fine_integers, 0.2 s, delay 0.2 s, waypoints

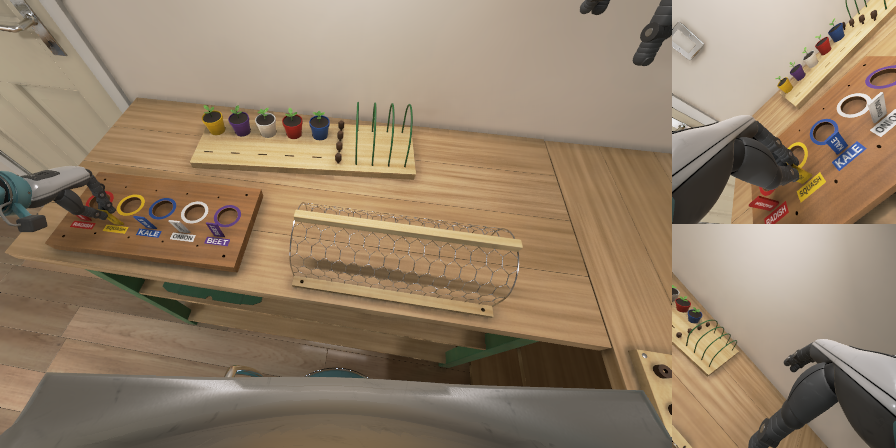R 502 -308 388, 0 0 -100, 100 0 0, 96, tips 15 -12 123, 21 106 124, 4 106 125. L 441 470 80, 5 -1 -100, -99 10 -5, 0, tips 15 -37 125, 24 -51 126, 6 -51 126. Base. Head 2 58. Camera 132 2 543, 53 1 -85, 3 -100 0
50207,-30828,38784,22206,22220,-4,9600,1502,-1203,12307,2122,10564,12425,404,10633,12533,44098,46990,8028,-20870,23072,-610,0,1539,-3689,12527,2434,-5064,12584,606,-5119,12622,0,0,0,267,10148

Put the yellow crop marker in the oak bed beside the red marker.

50239,-30844,38779,22208,22219,-5,9600,1500,-1198,12308,2123,10560,12426,403,10630,12534,44105,46988,7436,-20763,23055,-728,44,1694,-4409,12327,2384,-4861,12543,575,-4755,12453,1,0,0,267,10148
